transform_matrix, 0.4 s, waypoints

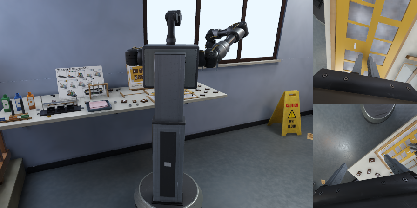R 471 -317 283, 0 0 -100, 0 100 0, 110. L 546 -9 50, 0 1 -100, 89 46 0, 16. Base. Camera -1440 -51 646, 94 9 -34, 10 -100 -1
right matrix: -1.000 0.001 -0.001 0.471 0.001 1.000 -0.001 -0.317 0.001 -0.001 -1.000 0.283; gripper: 0.110
left matrix: -0.457 0.889 -0.001 0.546 0.889 0.457 0.008 -0.009 0.007 0.002 -1.000 0.050; gripper: 0.016
base: 0.000 0.000 0.000

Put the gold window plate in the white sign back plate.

right matrix: -1.000 0.001 -0.001 0.471 0.001 1.000 0.000 -0.317 0.001 0.000 -1.000 0.283
left matrix: -0.457 0.890 0.001 0.547 0.889 0.457 0.008 -0.009 0.006 0.004 -1.000 0.046; gripper: 0.000
